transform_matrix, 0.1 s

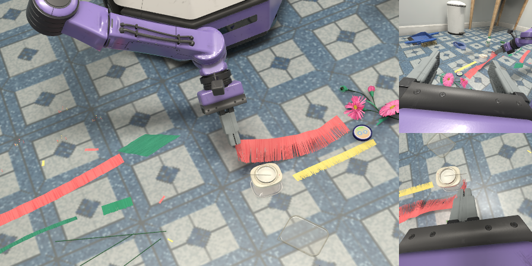R 558 -146 104, 68 -7 -73, -10 -100 0, 1. L 403 337 280, 74 -67 -7, -68 -73 -9, 94. Camera 1320 -457 1244, -57 18 -80, 41 91 -9
right matrix: 0.724 -0.099 0.683 0.558 -0.075 -0.995 -0.066 -0.146 0.686 -0.004 -0.728 0.104; gripper: 0.001
left matrix: -0.009 -0.675 0.737 0.403 -0.113 -0.732 -0.672 0.337 0.994 -0.089 -0.069 0.280; gripper: 0.094

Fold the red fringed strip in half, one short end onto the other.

right matrix: 0.725 -0.102 0.681 0.557 -0.075 -0.995 -0.070 -0.147 0.684 0.000 -0.729 0.123; gripper: 0.000
left matrix: -0.009 -0.676 0.737 0.403 -0.114 -0.732 -0.672 0.336 0.993 -0.090 -0.070 0.280
